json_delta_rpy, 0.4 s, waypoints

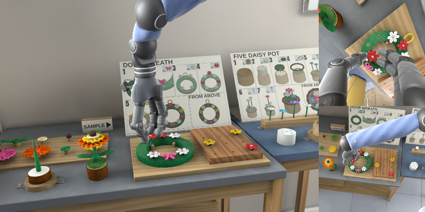R 648 278 100, 0 -1 -100, 55 -84 1, 28, tips 0 -25 176, 15 25 178, -15 25 177. Camera -99 582 442, 87 -39 -30, -43 -90 -5

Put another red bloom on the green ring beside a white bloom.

{"arm": {"position": {"x": -0.5, "y": 18.2, "z": -12.0}, "rotation": {"roll": 0.5, "pitch": -0.1, "yaw": 0.4}, "grip": 0.09, "thumb": {"thumb_x": 0.0, "thumb_y": 12.8, "thumb_z": -4.0}, "index": {"index_x": 0.0, "index_y": -10.6, "index_z": -2.9}, "middle": {"middle_x": 0.0, "middle_y": -9.6, "middle_z": -2.7}}}
